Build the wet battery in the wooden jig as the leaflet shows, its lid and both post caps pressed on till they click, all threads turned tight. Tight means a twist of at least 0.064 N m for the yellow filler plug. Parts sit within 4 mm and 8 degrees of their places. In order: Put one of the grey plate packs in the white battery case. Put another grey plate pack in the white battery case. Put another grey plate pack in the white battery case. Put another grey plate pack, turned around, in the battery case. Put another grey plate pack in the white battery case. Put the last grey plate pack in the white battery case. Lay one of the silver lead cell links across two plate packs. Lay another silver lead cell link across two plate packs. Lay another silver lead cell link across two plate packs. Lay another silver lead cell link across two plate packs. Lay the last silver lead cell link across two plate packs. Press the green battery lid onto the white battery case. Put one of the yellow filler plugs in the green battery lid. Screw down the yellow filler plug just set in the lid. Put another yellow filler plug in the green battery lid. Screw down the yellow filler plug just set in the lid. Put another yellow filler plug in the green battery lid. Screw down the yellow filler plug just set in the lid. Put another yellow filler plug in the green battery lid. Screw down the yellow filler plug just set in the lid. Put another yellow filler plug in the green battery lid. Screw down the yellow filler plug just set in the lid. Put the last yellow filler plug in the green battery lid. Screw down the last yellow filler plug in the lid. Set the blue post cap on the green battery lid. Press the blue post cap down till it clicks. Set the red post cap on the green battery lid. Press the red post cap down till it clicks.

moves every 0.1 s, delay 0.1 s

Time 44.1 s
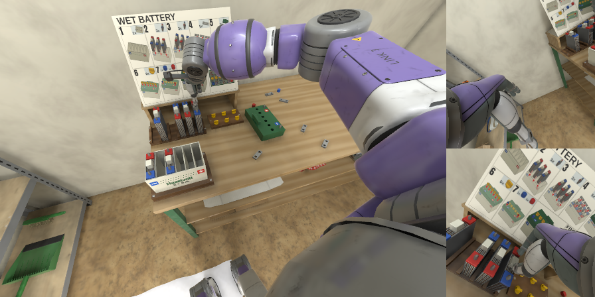C553 R473594379500600500471500596011t515529625i515565626m506543574r490540566e550529329 L380569248500600500546500411096t515512623i521394624m504394625r487393622e403569171 E473553

R499513500
R500509500
hold
Ri500501500
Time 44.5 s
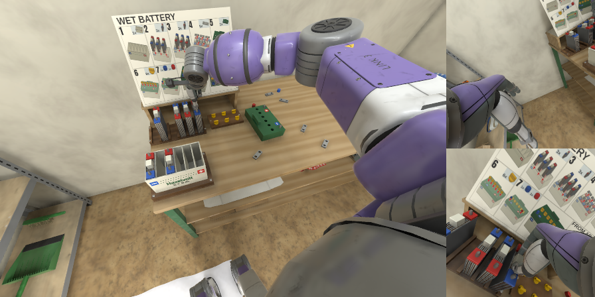C553 R473598380500600500470500596010t515529625i515564625m506543574r490540566e549532329 L380569248500600500546500411096t515512623i521394624m504394625r487393622e403569171 E473553

hold
Rt500501500i500498500
Ri500496501
Ri500496500
Ri501494500
Rt500506498i501494498
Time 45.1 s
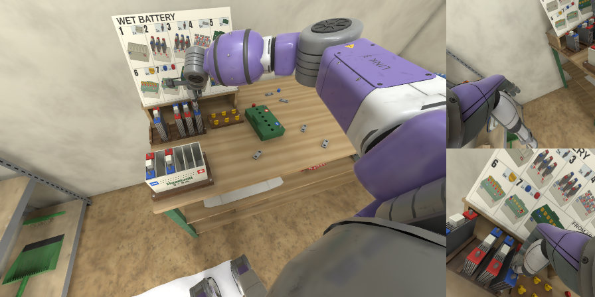C553 R473598380500600500471500596008t515529625i515561626m506543574r490540566e549532329 L380569248500600500546500411096t515512623i521394624m504394625r487393622e403569171 E473553

Rt501515496i502486495m500500497r500500498
Rt502523492i504479491r500500497
Rt502523492i504479491m500500497
Rt502523492i504479491m500500497r500500497
Rm500500497r500500497
Ri501479491m500500497
